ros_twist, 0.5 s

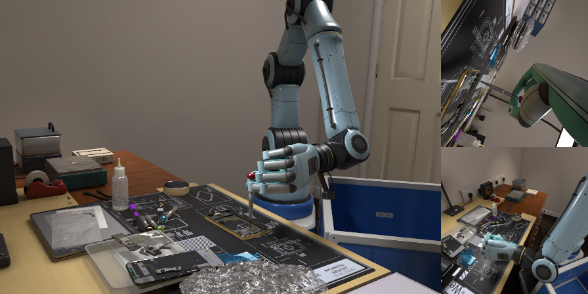R 300 506 114, 98 11 -17, -11 99 4, 0, tips 21 45 127, 23 64 129, 8 53 75, -12 51 67, -26 49 61. Camera 180 1314 361, 21 -96 -21, -98 -21 2

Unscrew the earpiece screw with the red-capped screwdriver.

twist: {linear: {x: -0.003, y: -0.007, z: -0.005}, angular: {x: -0.01, y: 0.00, z: -0.47}}
gripper: {position: 0.000}
thumb: {thumb_x: 0.000, thumb_y: 0.000, thumb_z: 0.000}
index: {index_x: 0.000, index_y: 0.000, index_z: 0.000}
middle: {middle_x: 0.000, middle_y: 0.000, middle_z: 0.000}
ring: {ring_x: 0.000, ring_y: 0.000, ring_z: 0.000}
little: {little_x: 0.000, little_y: 0.000, little_z: 0.000}
